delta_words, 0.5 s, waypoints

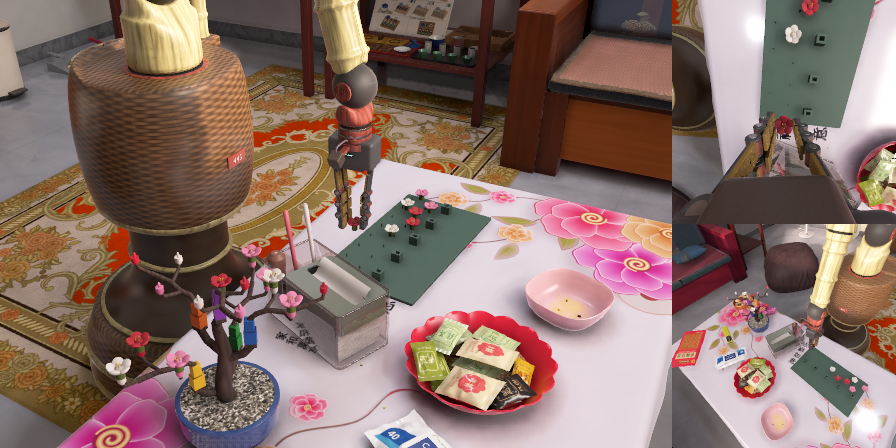R 30 719 1230, 0 100 1, 91 1 -41, 27. Base. Camera 855, -1 51 86, 100 1 0

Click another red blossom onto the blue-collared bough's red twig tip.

R left 23 up 95 near 166 tipaway 0 close 3 B500500500
